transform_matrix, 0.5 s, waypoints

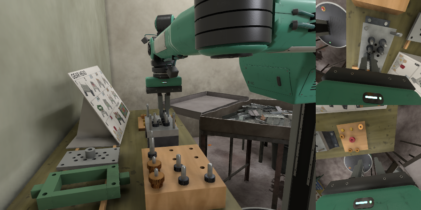R 421 -289 1048, 1 1 -100, 0 -100 -1, 36. L 489 -11 943, 0 0 -100, 100 -6 0, 8. Camera 617 655 1141, -16 -96 -24, -99 17 -4
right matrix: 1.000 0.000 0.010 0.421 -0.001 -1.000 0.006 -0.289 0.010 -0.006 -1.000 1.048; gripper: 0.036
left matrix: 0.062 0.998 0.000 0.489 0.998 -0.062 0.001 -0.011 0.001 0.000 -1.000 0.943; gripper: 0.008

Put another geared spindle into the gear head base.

right matrix: 1.000 0.000 0.010 0.421 -0.001 -1.000 0.005 -0.289 0.010 -0.005 -1.000 1.048
left matrix: 0.062 0.998 -0.001 0.489 0.998 -0.062 0.002 -0.012 0.002 -0.001 -1.000 0.943; gripper: 0.022
